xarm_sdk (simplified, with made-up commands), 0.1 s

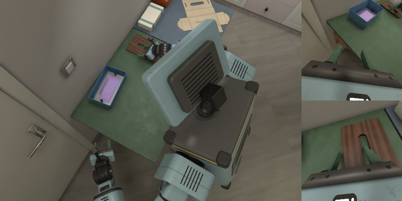R 567 -389 25, 74 -1 -67, -2 -100 0, 71. L 455 262 116, 51 -60 -61, -76 -64 -1, 59. Base. Camera 162 350 1302, 14 -33 -93, -89 -46 3
right.set_servo_cartesian([567.2, -388.6, 24.8, -179.9, -48.1, -1.0])
right.set_gripper_position(550)
left.set_servo_cartesian([455.2, 262.2, 116.3, -178.9, -52.2, -50.8])
left.set_gripper_position(454)
base.move(0.0, 0.0, 0.0)

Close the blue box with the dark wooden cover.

right.set_servo_cartesian([567.2, -389.1, 19.7, -179.9, -48.1, -1.0])
left.set_servo_cartesian([455.1, 262.3, 116.4, -178.9, -52.2, -50.8])
